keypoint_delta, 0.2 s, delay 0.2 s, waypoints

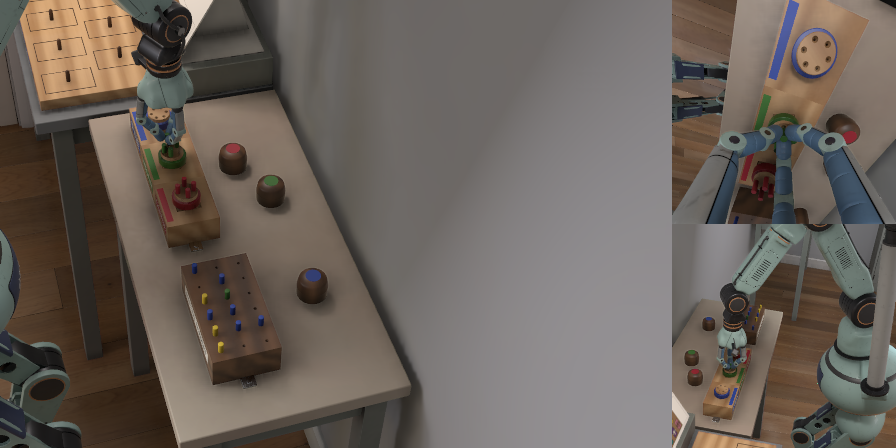R -205 1321 1452, 0 100 -1, 99 0 14, 4, tips 0 -11 146, 9 5 146, -8 4 146. Base. Camera 1427, 5 72 69, 100 -7 0

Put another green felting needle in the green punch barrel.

R500499500494500499504500501t500497500i503502500m497502500 B500500500
